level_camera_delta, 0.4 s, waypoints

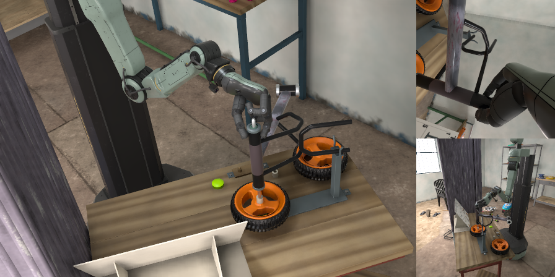R 13 917 1060, -4 47 -88, 100 0 -4, 16, tips 20 31 149, 20 81 151, 8 52 90, -14 49 79. Base. Camera 1959, -8 66 75, 99 12 0

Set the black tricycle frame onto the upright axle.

R500475499500499500484t502527491i505471490m500499495r500500496 B500500500
